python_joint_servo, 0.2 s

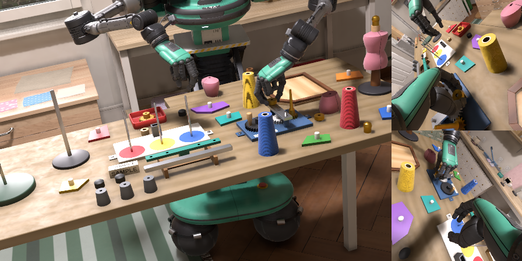R joints 75 58 -64 108 80 -62 2, 517 -135 141, 0 0 -100, 71 71 0, 30, tips 15 24 125, 24 69 125, 6 69 126, -10 40 66, -22 39 60. L joints 85 33 -82 66 113 -69 -66, 568 113 63, 0 -2 -100, 3 100 -2, 19, tips 20 -30 124, 24 -63 125, 6 -64 125, -10 -43 56, -22 -42 51. Torso joints 224. Camera 2001 -188 671, -91 4 -42, 11 98 -14
right.servo_j([1.308, 1.008, -1.125, 1.886, 1.389, -1.076, 0.038])
right.gripper.move(0.030)
right.move_thumb(0.015, 0.024, 0.125)
right.move_index(0.024, 0.069, 0.125)
right.move_middle(0.006, 0.069, 0.126)
right.move_ring(-0.010, 0.040, 0.066)
right.move_little(-0.022, 0.039, 0.060)
left.servo_j([1.477, 0.577, -1.434, 1.156, 1.979, -1.196, -1.160])
left.gripper.move(0.019)
left.move_thumb(0.020, -0.030, 0.124)
left.move_index(0.024, -0.063, 0.125)
left.move_middle(0.006, -0.064, 0.125)
left.move_ring(-0.010, -0.043, 0.056)
left.move_little(-0.022, -0.042, 0.051)
torso.move(0.224)

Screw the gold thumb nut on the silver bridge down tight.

right.servo_j([1.307, 1.007, -1.125, 1.881, 1.391, -1.075, 0.033])
right.move_thumb(0.015, 0.024, 0.124)
right.move_little(-0.021, 0.039, 0.060)
left.servo_j([1.481, 0.565, -1.435, 1.138, 1.978, -1.202, -1.164])
left.gripper.move(0.004)
left.move_thumb(0.010, -0.042, 0.120)
left.move_index(0.023, -0.059, 0.124)
left.move_middle(0.006, -0.059, 0.123)
left.move_ring(-0.011, -0.043, 0.056)
left.move_little(-0.021, -0.042, 0.051)
